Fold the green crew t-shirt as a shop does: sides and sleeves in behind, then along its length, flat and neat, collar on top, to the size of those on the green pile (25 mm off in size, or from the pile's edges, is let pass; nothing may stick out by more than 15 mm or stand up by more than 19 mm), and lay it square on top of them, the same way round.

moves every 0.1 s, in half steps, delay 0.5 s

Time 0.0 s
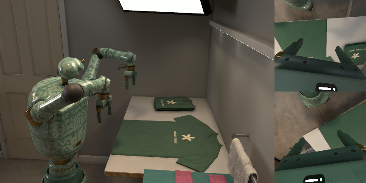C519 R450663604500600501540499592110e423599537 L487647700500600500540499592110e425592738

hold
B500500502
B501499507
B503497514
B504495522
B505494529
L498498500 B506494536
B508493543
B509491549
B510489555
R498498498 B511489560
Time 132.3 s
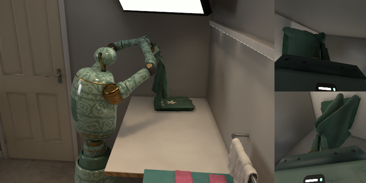C519 R549615759563574524423564502006e520610683 L550615812562572533576435497005e447593805

hold
hold
hold
hold
hold
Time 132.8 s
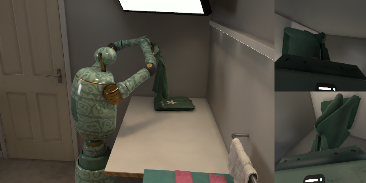C519 R549615759563574524423564502006e520610683 L550615813562572533576435498005e447593805

hold
hold
hold
B500500498
B500499493
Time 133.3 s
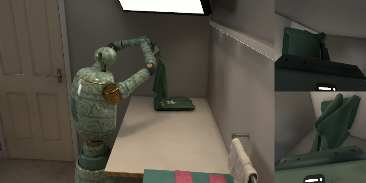C519 R549615759563574524423564502006e520610683 L550615813562572533576435498005e447593805

B500498485
B500498476
B501497467
B501496459
L500498498 B501495453
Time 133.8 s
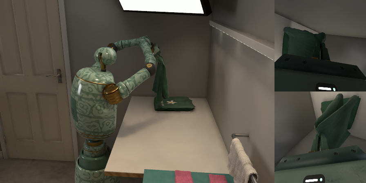C519 R549615759563574524423564503006e520610683 L550615812562572532576435497005e447593805

B501495446
B501494440
B500493433
B500493428
L498496496500500500500 B501493424
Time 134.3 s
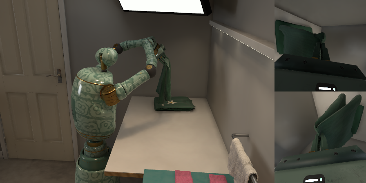C519 R557615742565574517424564511006e520610672 L565615795565572525576435489005e459593800

B501492421
B501492419
B501492416
B501491415
B501491415
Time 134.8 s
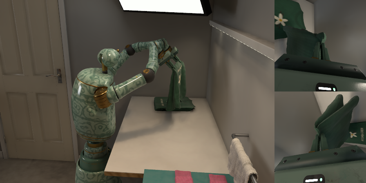C519 R568615699567574499430564531006e513610639 L589615748569572507570436469005e491593779

B501492417
B501492418
B501492421
B501492424
B501493428
